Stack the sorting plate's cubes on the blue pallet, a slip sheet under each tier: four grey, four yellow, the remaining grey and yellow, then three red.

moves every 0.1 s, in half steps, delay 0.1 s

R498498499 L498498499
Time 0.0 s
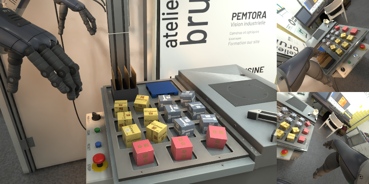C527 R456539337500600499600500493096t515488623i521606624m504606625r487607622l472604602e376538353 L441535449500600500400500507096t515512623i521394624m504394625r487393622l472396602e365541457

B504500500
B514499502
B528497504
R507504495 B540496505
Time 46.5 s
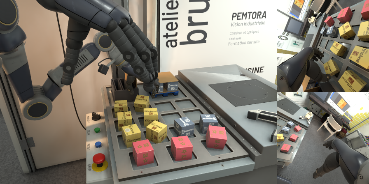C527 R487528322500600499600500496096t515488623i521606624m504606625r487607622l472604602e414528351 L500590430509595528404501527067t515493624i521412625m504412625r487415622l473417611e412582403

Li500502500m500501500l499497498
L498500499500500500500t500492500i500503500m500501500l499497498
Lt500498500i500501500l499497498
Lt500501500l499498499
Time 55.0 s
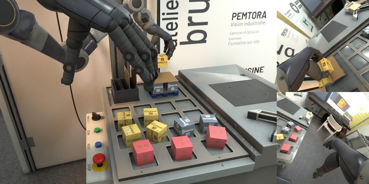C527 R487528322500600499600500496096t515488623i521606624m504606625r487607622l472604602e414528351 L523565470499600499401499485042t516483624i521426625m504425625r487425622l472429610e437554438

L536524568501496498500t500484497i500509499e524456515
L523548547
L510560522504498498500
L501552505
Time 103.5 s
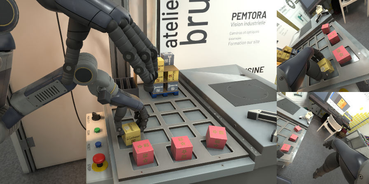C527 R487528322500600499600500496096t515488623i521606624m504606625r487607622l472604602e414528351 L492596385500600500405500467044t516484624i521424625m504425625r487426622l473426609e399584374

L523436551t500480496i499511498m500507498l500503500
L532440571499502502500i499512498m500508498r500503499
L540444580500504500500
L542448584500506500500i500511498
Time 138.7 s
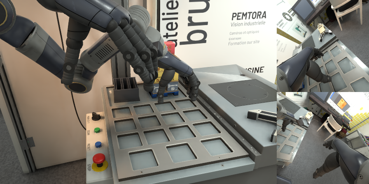C527 R487528322500600499600500496096t515488623i521606624m504606625r487607622l472604602e414528351 L525571385500600500402500481080t515501625i521406626m504405626r487406622l473405607e448566417

hold
hold
hold
hold
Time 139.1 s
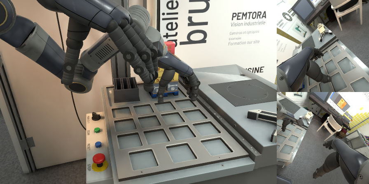C527 R487528322500600499600500496096t515488623i521606624m504606625r487607622l472604602e414528351 L525571385500600500402500481080t515501625i521406626m504405626r487406622l473405607e448566417

done
